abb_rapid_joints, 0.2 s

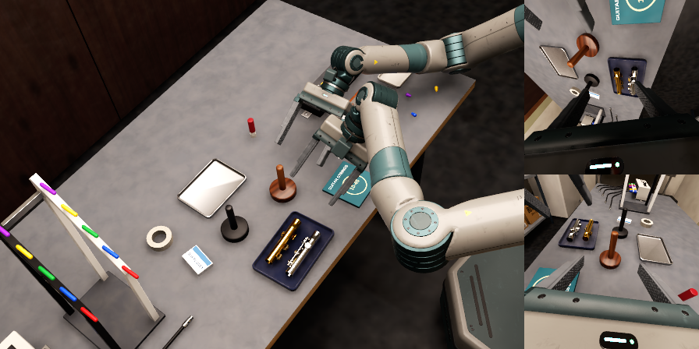R joints 28 28 -21 97 -114 60 -32, 718 -142 84, 52 69 -50, 80 -60 0, 120. L joints 82 12 -91 99 -132 100 -33, 683 15 148, 54 21 -81, -77 51 -38, 100. Torso joints 718. Camera 657 840 1309, 10 -59 -80, -99 -2 -11
T_ROB_R: MoveAbsJ [28.3,28.1,-20.9,97.1,-113.6,59.8,-31.9], vmax, fine, tool0;
T_ROB_R: g_MoveTo 119.8;
T_ROB_L: MoveAbsJ [82.1,11.8,-91.1,99.1,-132.2,99.8,-33.0], vmax, fine, tool0;
T_ROB_L: g_MoveTo 99.5;
Set_torso [718.1];

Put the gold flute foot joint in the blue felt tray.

T_ROB_R: MoveAbsJ [27.4,32.0,-17.7,102.6,-110.7,63.4,-29.4], vmax, fine, tool0;
T_ROB_R: g_MoveTo 127.8;
T_ROB_L: MoveAbsJ [83.8,11.5,-90.5,100.2,-129.9,101.3,-32.4], vmax, fine, tool0;
